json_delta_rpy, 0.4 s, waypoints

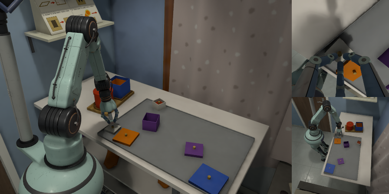R 359 129 60, 5 -10 -99, 37 -92 11, 17, tips 0 -16 146, 14 8 146, -14 8 146. Base. Camera -376 -699 862, 68 53 -51, 61 -79 -2

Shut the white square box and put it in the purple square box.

{"arm": {"position": {"x": -0.5, "y": -1.2, "z": -24.7}, "rotation": {"roll": -0.4, "pitch": 0.3, "yaw": -0.3}, "thumb": {"thumb_x": 0.0, "thumb_y": -0.3, "thumb_z": -0.2}, "index": {"index_x": 0.4, "index_y": 0.1, "index_z": 0.1}, "middle": {"middle_x": 0.1, "middle_y": 0.6, "middle_z": 0.1}}, "base": {"forward": 0.1, "left": -0.1, "turn_left": 0.0}}
